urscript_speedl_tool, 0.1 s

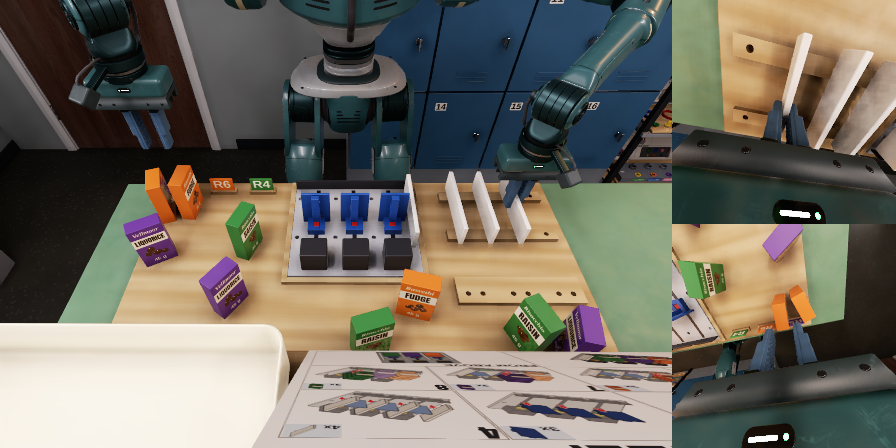R -306 403 530, 0 100 1, -100 0 1, 26. L 334 545 519, 0 100 0, -100 0 1, 7. Base. Camera 1447, -1 76 65, 100 1 0

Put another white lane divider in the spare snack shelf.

speedl(in_tool([0.000, 0.000, 0.000, 0.00, 0.00, 0.00]), a=5) # right
rq_move(195) # right
speedl(in_tool([0.000, 0.000, -0.030, 0.00, 0.00, 0.00]), a=5) # left
rq_move(254) # left
set_base([0.000, 0.000, 0.00])
